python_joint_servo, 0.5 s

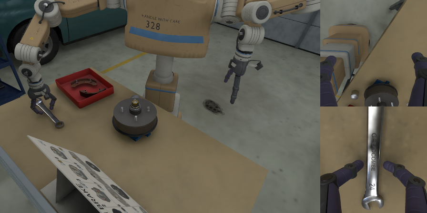R joints 79 52 -120 59 -53 13 137, 385 -530 21, 0 0 -100, 83 -56 0, 33, tips 0 -25 146, 0 24 147. L joints 128 49 -121 129 -73 17 -9, 311 311 257, 0 -2 -100, 100 8 0, 126, tips 0 75 146, 0 -74 146. Torso joints 576. Base. Camera 1057 89 744, -76 -6 -65, -15 98 8
right.servo_j([1.386, 0.913, -2.095, 1.025, -0.917, 0.226, 2.383])
right.gripper.move(0.033)
right.move_thumb(0.000, -0.025, 0.146)
right.move_index(0.000, 0.024, 0.147)
left.servo_j([2.232, 0.856, -2.115, 2.247, -1.274, 0.305, -0.163])
left.gripper.move(0.126)
left.move_thumb(0.000, 0.075, 0.146)
left.move_index(0.000, -0.074, 0.146)
torso.move(0.576)
base.move(0.000, 0.000, 0.000)

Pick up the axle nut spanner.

right.servo_j([1.372, 0.910, -2.091, 1.019, -0.905, 0.223, 2.384])
left.move_thumb(0.000, 0.074, 0.146)
left.move_index(0.000, -0.073, 0.147)
